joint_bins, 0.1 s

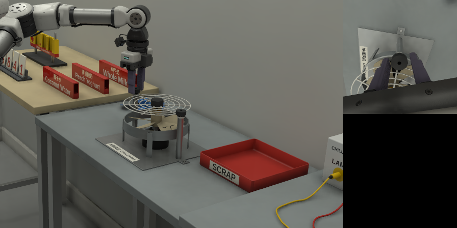R joints -26 112 86 91 68 93 -159, 727 -204 153, 0 0 -100, 100 3 0, 37. Torso joints 544. Camera -665 -1216 667, 80 50 -33, 55 -84 5

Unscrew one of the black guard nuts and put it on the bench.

129 125 125 128 131 131 165 86 128
